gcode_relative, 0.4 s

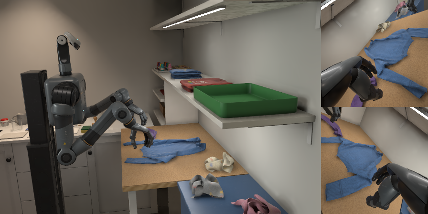R 416 -206 947, -1 1 -100, 93 36 0, 45, tips 17 16 123, 26 78 125, 6 78 125, -15 78 121. L 429 193 942, 0 1 -100, -90 44 1, 45, tips 16 -16 124, 26 -78 124, 6 -78 124, -15 -78 121. Base. Camera 320 -1634 1463, 14 97 -22, 99 -15 -4

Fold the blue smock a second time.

T1 G91 G1 X-7.8 Y18.7 Z-36.9 A0.1 B-0.1 C-9.0 S46.3
T2 G91 G1 X-18.6 Y-20.1 Z-32.4 A0.0 B0.1 C5.8 S46.1
